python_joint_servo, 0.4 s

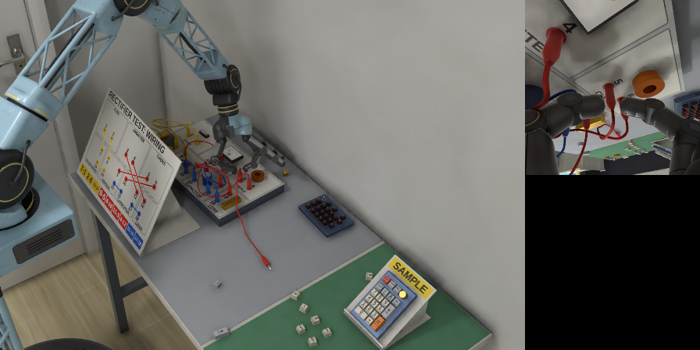R joints -14 54 -7 95 -25 46 65, 726 -16 64, -12 -43 -90, 82 -55 15, 16, tips 0 -21 158, 30 125 157, 0 19 160, -30 124 157. Torso joints 581. Base. Camera -204 -1207 1358, 49 58 -65, 76 -64 1
arm.servo_j([-0.236, 0.941, -0.128, 1.654, -0.444, 0.798, 1.129])
arm.gripper.move(0.016)
arm.move_thumb(0.000, -0.021, 0.158)
arm.move_index(0.030, 0.125, 0.157)
arm.move_middle(0.000, 0.019, 0.160)
arm.move_ring(-0.030, 0.124, 0.157)
torso.move(0.581)
base.move(0.000, 0.000, 0.000)

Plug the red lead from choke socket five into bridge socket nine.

arm.servo_j([-0.242, 0.860, -0.125, 1.665, -0.428, 0.865, 1.098])
arm.gripper.move(0.019)
arm.move_thumb(0.000, -0.023, 0.158)
arm.move_middle(0.000, 0.020, 0.160)
